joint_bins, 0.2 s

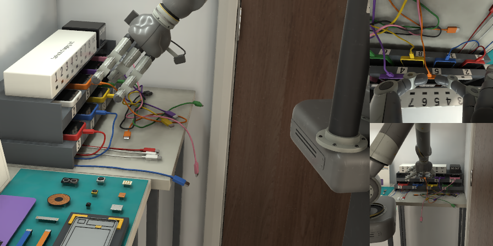R joints -5 30 57 118 -32 12 -93, 359 543 975, 8 63 -77, -98 19 6, 15, tips 0 -20 158, 30 125 157, 0 18 160, -30 125 157. Torso joints 708. Base. Camera -944 607 1415, 90 -17 -39, -17 -99 4

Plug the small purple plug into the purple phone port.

112 130 111 127 128 113 137 24 128 128 128 128 128 128 128 128 128 128 128 128 128 128 128 128
